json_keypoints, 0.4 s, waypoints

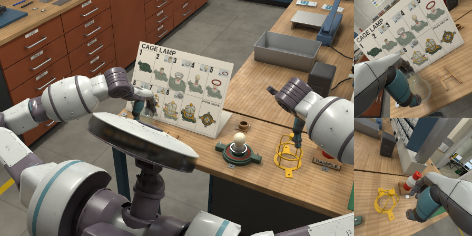R 699 -282 169, 0 0 -100, 80 -60 0, 46, tips 22 25 153, 34 91 155, 9 91 154. L 676 331 71, 1 0 -100, -100 1 0, 68, tips 22 -14 153, 34 -102 155, 9 -103 155. Base. Camera -391 -361 1021, 71 36 -60, 45 -89 -1
{"right": {"points": [698.6, -281.3, 289.0, 672.0, -262.0, 168.9, 725.2, -301.7, 169.1], "thumb": [21.6, 24.6, 153.5], "index": [33.8, 91.2, 154.8], "middle": [8.7, 91.5, 154.3]}, "left": {"points": [675.2, 330.9, 191.1, 631.6, 332.0, 70.9, 719.9, 330.7, 71.3], "thumb": [21.8, -13.8, 153.2], "index": [33.5, -102.4, 154.7], "middle": [8.7, -102.6, 154.5]}, "base": [0.0, 0.0, 0.000]}

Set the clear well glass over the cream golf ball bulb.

{"right": {"points": [698.4, -281.5, 289.0, 671.9, -262.3, 168.9, 725.0, -301.9, 169.1], "thumb": [21.6, 24.1, 153.4], "index": [33.8, 91.3, 154.8], "middle": [8.6, 91.4, 154.2]}, "left": {"points": [640.9, 217.9, 300.6, 604.8, 219.1, 180.4, 678.2, 218.0, 180.8], "thumb": [22.5, -31.6, 151.8], "index": [32.7, -93.5, 154.3], "middle": [8.6, -92.5, 153.3]}, "base": [0.0, 0.2, 0.000]}
